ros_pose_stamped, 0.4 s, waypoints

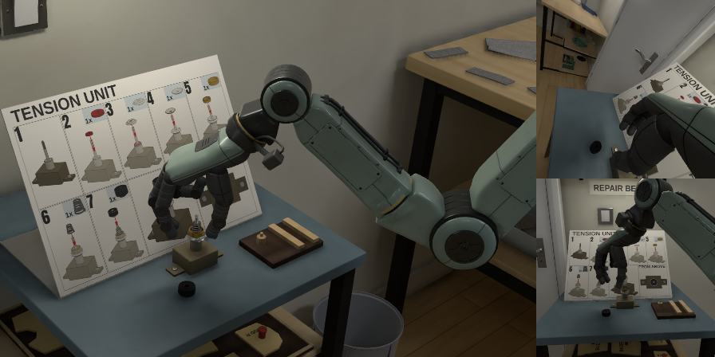R 212 590 112, 1 1 -100, 17 99 2, 42, tips 20 25 149, 31 86 150, 8 86 150, -13 49 80. Base. Camera -924 693 850, 86 -16 -49, -14 -99 8
pose: {position: {x: 0.2123, y: 0.5901, z: 0.1124}, orientation: {x: 0.085, y: 0.996, z: 0.007, w: 0.006}}
gripper: {position: 0.0418}
thumb: {thumb_x: 0.0199, thumb_y: 0.0253, thumb_z: 0.1493}
index: {index_x: 0.0310, index_y: 0.0860, index_z: 0.1505}
middle: {middle_x: 0.0083, middle_y: 0.0865, middle_z: 0.1502}
ring: {ring_x: -0.0134, ring_y: 0.0487, ring_z: 0.0799}
base: {forward: 0.0000, left: 0.0000, turn_left: 0.000}

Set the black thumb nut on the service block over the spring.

pose: {position: {x: 0.1874, y: 0.5961, z: 0.0508}, orientation: {x: -0.014, y: 1.000, z: -0.002, w: 0.001}}
gripper: {position: 0.0422}
thumb: {thumb_x: 0.0200, thumb_y: 0.0254, thumb_z: 0.1493}
index: {index_x: 0.0310, index_y: 0.0861, index_z: 0.1504}
ring: {ring_x: -0.0134, ring_y: 0.0489, ring_z: 0.0794}
